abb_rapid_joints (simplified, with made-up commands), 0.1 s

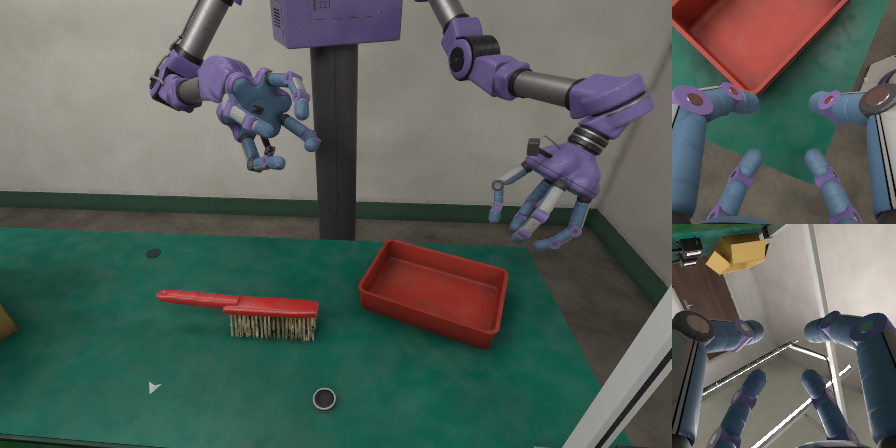R joints -11 38 125 26 -29 -3, 640 -301 1081, 97 23 -12, -2 50 86, 63, tips 0 -42 179, 41 0 178, 0 41 179, -42 0 178. L joints 49 0 45 67 -116 85, 739 124 862, -2 -48 -88, -73 -60 34, 76, tips 0 48 179, 48 0 179, 0 -48 179, -48 0 179. Camera 1192 -414 1301, -78 27 -57, 33 94 -2
T_ROB_R: MoveAbsJ [-11.3,37.8,125.4,25.9,-28.9,-2.8], v10, fine, tool0;
T_ROB_R: g_MoveTo 63.3;
T_ROB_R: Set_thumb [0.0,-41.7,178.6];
T_ROB_R: Set_index [41.4,0.0,178.5];
T_ROB_R: Set_middle [0.1,41.3,178.8];
T_ROB_R: Set_ring [-41.5,0.0,178.5];
T_ROB_L: MoveAbsJ [49.3,-0.5,45.1,67.4,-116.1,84.6], v10, fine, tool0;
T_ROB_L: g_MoveTo 76.3;
T_ROB_L: Set_thumb [0.0,48.2,179.0];
T_ROB_L: Set_index [47.8,0.0,179.0];
T_ROB_L: Set_middle [0.0,-47.8,179.0];
T_ROB_L: Set_ring [-47.8,0.0,179.0];

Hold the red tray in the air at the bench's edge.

T_ROB_R: MoveAbsJ [-8.7,28.3,124.2,38.8,-47.4,-14.9], v600, fine, tool0;
T_ROB_R: g_MoveTo 63.4;
T_ROB_R: Set_index [41.4,0.0,178.3];
T_ROB_R: Set_middle [0.0,41.6,178.9];
T_ROB_R: Set_ring [-41.4,0.0,178.3];
T_ROB_L: g_MoveTo 76.8;
T_ROB_L: Set_thumb [0.0,48.3,179.3];
T_ROB_L: Set_index [48.2,0.0,179.1];
T_ROB_L: Set_middle [0.0,-48.2,179.1];
T_ROB_L: Set_ring [-48.2,0.0,179.2];
